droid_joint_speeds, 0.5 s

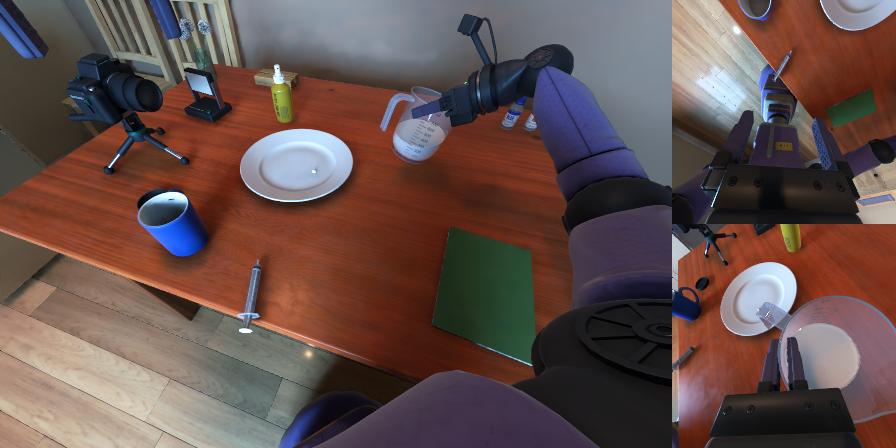R joints 47 63 -9 66 100 -71 -39, 473 -386 916, 70 46 -54, 42 -89 -19, 8. L joints 140 4 -92 51 123 -115 53, 379 8 1115, 0 0 -100, 0 -100 0, 68. Torso joints 251. Camera 134 -37 1164, 55 -27 -79, -45 -89 0

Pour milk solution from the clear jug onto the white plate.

[0.28, -0.39, -0.30, 0.30, -0.18, 0.04, 0.30, 1.00, 0.00, 0.00, 0.00, 0.01, 0.00, 0.00, 0.01, 0.00, 0.001]
